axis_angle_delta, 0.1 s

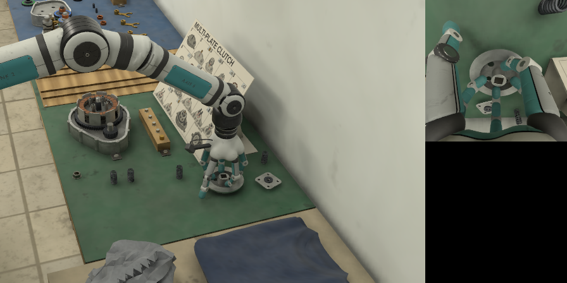R 759 -17 831, 0 -1 -100, 84 55 -1, 96, tips 0 -95 145, 25 -8 147, 22 30 147, -21 30 147, -25 -8 147. Base. Camera 200 -1163 1859, 34 74 -58, 92 -38 6

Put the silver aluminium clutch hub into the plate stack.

position: 0.0 0.0 0.0; gripper: 9.1; thumb: 0.0 0.0 0.0; index: -0.4 0.2 0.1; middle: -0.2 -0.4 0.1; ring: 0.2 -0.4 0.1; little: 0.3 0.2 0.1
